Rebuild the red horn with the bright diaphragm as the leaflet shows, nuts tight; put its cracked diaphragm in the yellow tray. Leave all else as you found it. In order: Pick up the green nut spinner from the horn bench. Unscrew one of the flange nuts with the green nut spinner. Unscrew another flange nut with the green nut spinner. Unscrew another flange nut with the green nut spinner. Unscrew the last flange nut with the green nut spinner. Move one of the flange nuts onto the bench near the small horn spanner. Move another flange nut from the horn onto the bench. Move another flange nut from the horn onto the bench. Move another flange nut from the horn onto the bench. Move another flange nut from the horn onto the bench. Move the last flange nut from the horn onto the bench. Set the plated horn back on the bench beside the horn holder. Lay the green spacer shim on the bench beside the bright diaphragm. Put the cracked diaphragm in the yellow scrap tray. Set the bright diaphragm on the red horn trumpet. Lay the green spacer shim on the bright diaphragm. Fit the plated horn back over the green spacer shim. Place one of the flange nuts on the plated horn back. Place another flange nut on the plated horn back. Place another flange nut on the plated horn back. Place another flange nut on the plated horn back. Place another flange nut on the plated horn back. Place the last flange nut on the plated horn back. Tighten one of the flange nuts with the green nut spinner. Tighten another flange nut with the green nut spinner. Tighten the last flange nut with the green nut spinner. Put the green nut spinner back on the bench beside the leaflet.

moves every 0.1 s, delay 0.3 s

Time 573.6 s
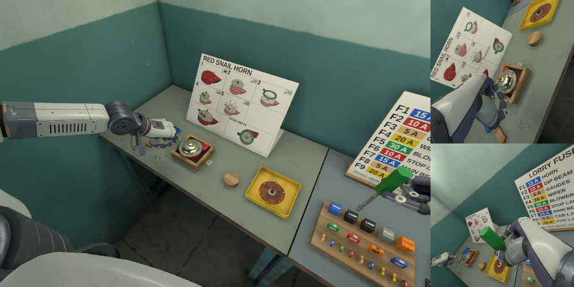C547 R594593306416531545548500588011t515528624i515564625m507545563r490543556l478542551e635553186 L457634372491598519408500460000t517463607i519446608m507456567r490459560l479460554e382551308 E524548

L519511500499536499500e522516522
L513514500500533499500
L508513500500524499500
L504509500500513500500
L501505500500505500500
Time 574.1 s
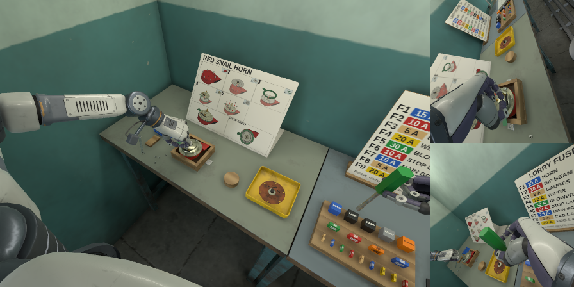C548 R594592306416531545548500588011t514529624i515564625m507545563r490543556l478542551e635553186 L469636372504598520402500519000t517463607i519446608m507456567r490459560l479460554e391556318 E524548

hold
hold
Rt503512497
L500500500
L500502499
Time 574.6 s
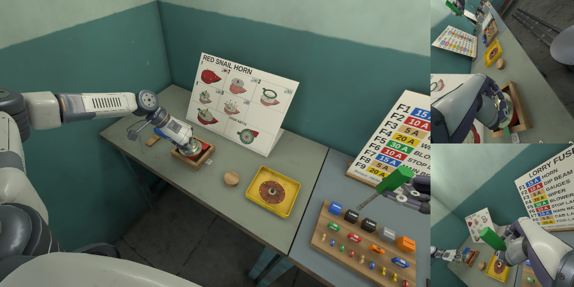C548 R594592306416531545548500588011t514529624i515564625m507545563r490543556l478542551e635553186 L471640372509598519409500542000t517463607i519446608m507456567r490459560l479460554e396559323 E524548

L500506498
L500509498
L500509499
L500507500
L500505500
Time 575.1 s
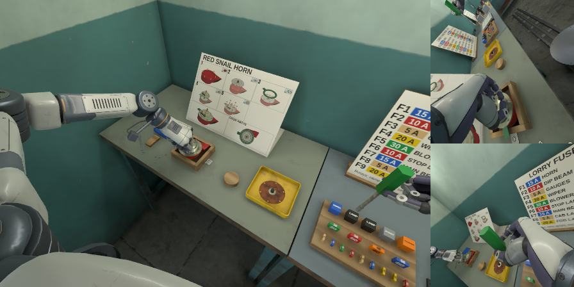C548 R594592306416531545548500588011t516528624i515564625m507545563r490543556l478542551e635553186 L471641372509598519409500542000t517463607i519446608m507456567r490459560l479460554e396559323 E524548

L500503500
L500503500
hold
L499502500
Rt501512496 L499502500
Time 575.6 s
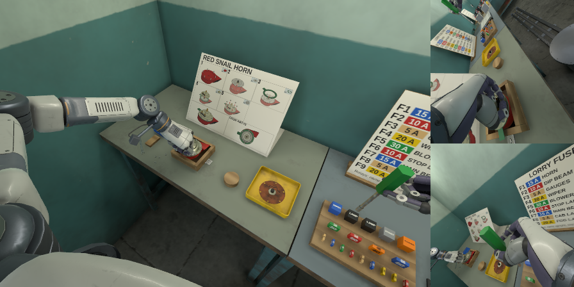C548 R594592306416531545548500588011t516528624i515564625m507545563r490543556l478542551e635553186 L471644372509598519409500542000t517463607i519446608m507456567r490459560l479460554e397560323 E524548

hold
L500501500
hold
hold
hold
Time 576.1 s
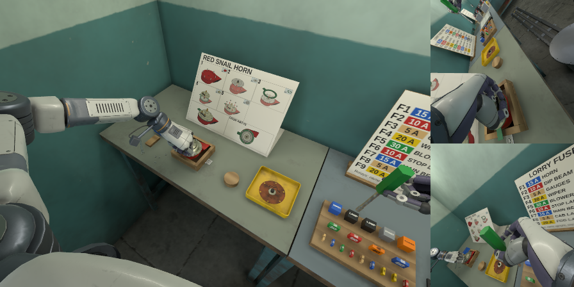C548 R594592306416531545548500588011t516529624i515564626m507545563r490543556l478542551e635553186 L471645372509598519409500542000t517463607i519446608m507456567r490459560l479460554e397561323 E524548

Lt500498499i500502499
Lt500500499i500501500
Lt500502500i500498500
Lt500505500i499495500
Li499493500m500500502r500500502l500500501
Lt500503500r500501503l500500502
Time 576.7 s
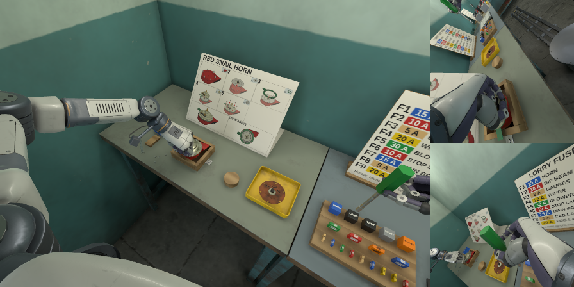C548 R594592306416531545548500588011t516529624i515564626m507545563r490543556l478542551e635553186 L471645372509598519409500542000t517464607i519446608m507456567r490459560l479460554e397561323 E524548

Rt500512497i502487496 Lm500499503r500502503
Li500499500m500501505r500501503l500500502
Lm500500502
Lm499500502r500500502l500500502
Lt500499500m499500502r500500502
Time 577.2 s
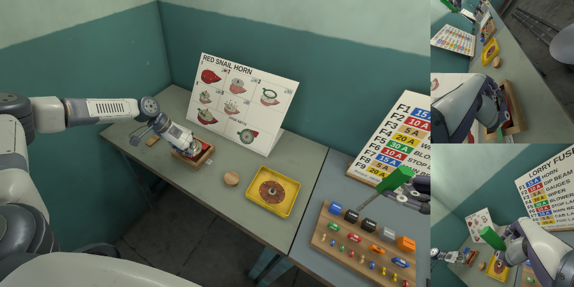C548 R594592306416531545548500588011t515529624i515564625m507545563r490543556l478542551e635553186 L471645372509598519409500542006t517468607i518439608m507455569r490460563l478460556e397561323 E524548

Ll500500502
Ll501501502
L500497500m500500501
L499493500500497500500
L498487500499491501500
L495481500497482501500m500500501
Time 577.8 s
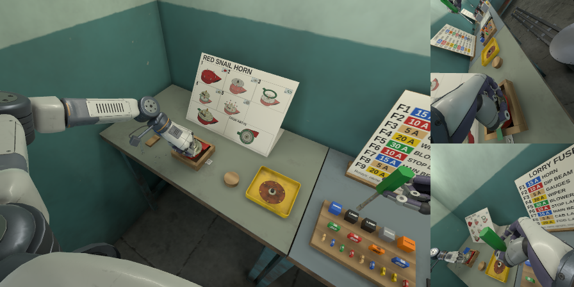C548 R594592306416531545548500588011t514528624i515564625m507545563r490543556l478542551e635553186 L471645372509598519409500542005t517467607i518438608m506456573r490460566l479461559e397561323 E524548

L492477500495471501500
L485478500493463501500e478481481
L478482499492458500500
L471489500492456498500
Rt503512497i502488496 L464496499492456497500
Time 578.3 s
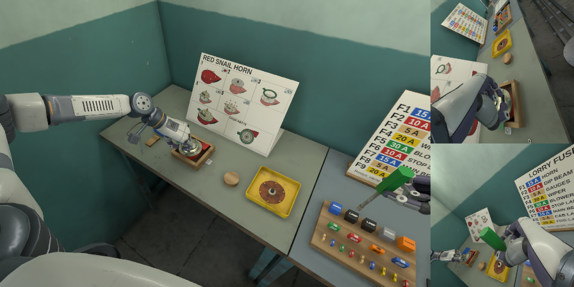C548 R594592306416531545548500588011t514528624i515564625m507545563r490543556l478542551e634553186 L468637372502599515401500512005t517467607i518438608m506457574r491460566l479461560e392557319 E524548

L463501499492457496500
L466505499493458495500
L473510499494460495500
L480514500495463495500
L486517500497466495500
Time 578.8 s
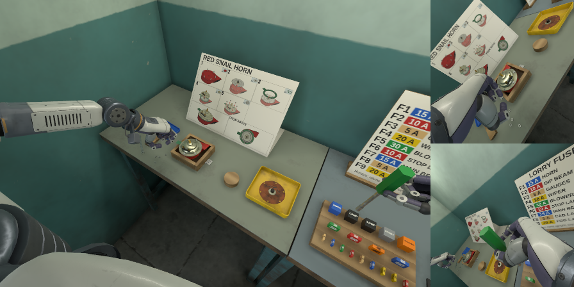C547 R594592306416531545548500588011t516528624i516564625m507545563r490543556l478542551e635553186 L452633371500600501420501440005t517467607i518438608m506457574r491460566l479461560e380552305 E524548

L488520500498467494500
L489521500498468494500
L490522500498467494500
L491523500499467494500
L492522499500470494500
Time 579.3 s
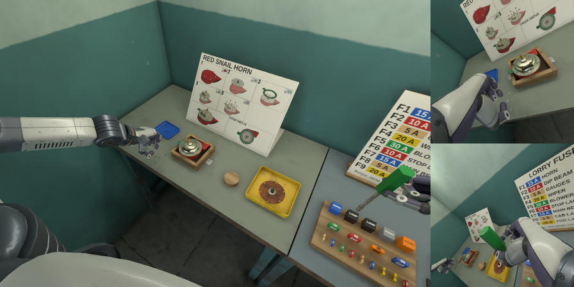C548 R594592306416531545548500588011t516528624i516564625m507545563r490543556l478542551e634553186 L443642370511599497470501405005t517467607i518438608m506457574r491460566l479461560e377552300 E524548

L494518499501478496500
L496512500501487498500
L498506500500494499500
hold
hold
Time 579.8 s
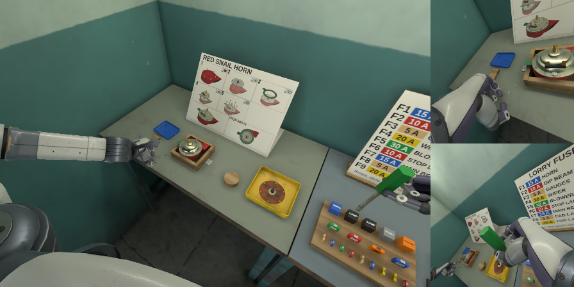C548 R594592306416531545548500588011t516528624i516564625m507545563r490543556l478542551e634553186 L439652370520598504518500402005t517467607i518438608m506457574r491460566l479461560e379556304 E524548

hold
L502502501500502500500
L504505502500503500500
L504510502500503500500
L503513502
L501511501500501500500
